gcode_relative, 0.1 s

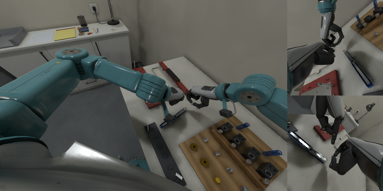R 486 -117 87, -1 0 -100, 59 80 0, 0, tips 18 35 106, 19 55 108, 7 45 63. L 434 -23 101, 8 -6 -100, -80 60 -10, 0, tips 24 -81 90, 21 -109 123, 6 -44 74. Base. Camera 174 24 487, 56 20 -80, 33 -94 0

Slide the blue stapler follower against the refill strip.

T1 G91 G1 X7.1 Y-1.0 Z-10.4
T2 G91 G1 X-0.4 Y-8.4 Z-10.2 A0.4 B-0.2 C0.5 S0.0
